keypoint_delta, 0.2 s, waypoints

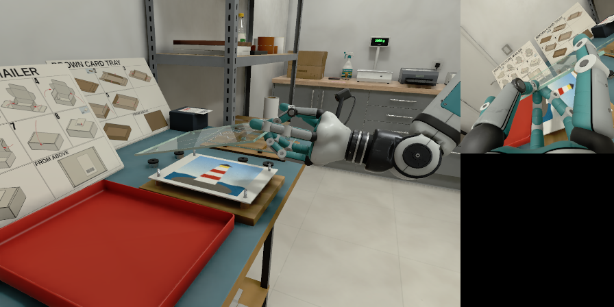R 84 152 567, -90 -7 43, -6 100 3, 3, tips 0 -7 145, 90 -29 145, 6 9 144, -6 9 144, -90 -29 144. Base. Camera 315, 1 34 94, 100 -3 0

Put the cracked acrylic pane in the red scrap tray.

R500501500502480499499511501t500531473i500500500m492477483r508478484l500500500 B500500500
